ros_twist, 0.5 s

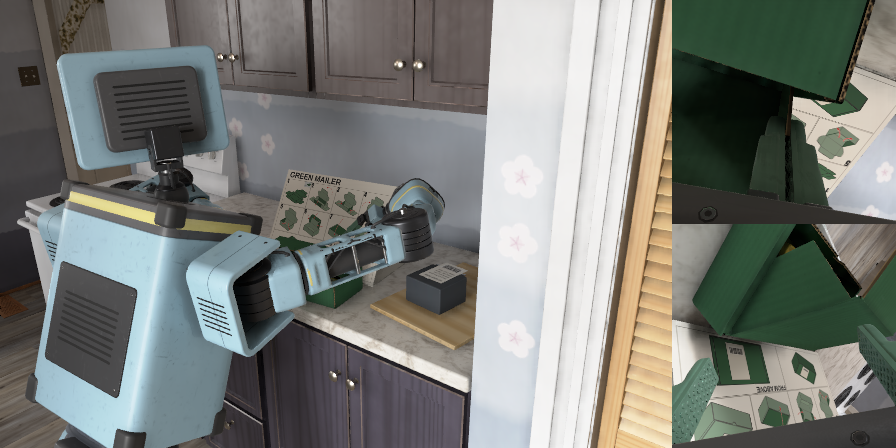R 588 -138 162, -14 69 -71, -74 41 54, 103. L 511 91 103, 94 6 -35, -10 99 -9, 2. Base. Camera -639 -954 765, 76 55 -35, 58 -81 -3

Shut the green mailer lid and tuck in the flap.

right_twist: {linear: {x: 0.025, y: 0.201, z: -0.043}, angular: {x: 0.20, y: 0.28, z: 0.14}}
right_gripper: {position: 0.103}
left_twist: {linear: {x: 0.000, y: 0.000, z: 0.000}, angular: {x: 0.00, y: 0.00, z: 0.00}}
left_gripper: {position: 0.000}
cmd_vel: {linear: {x: 0.000, y: 0.000}, angular: {z: 0.000}}
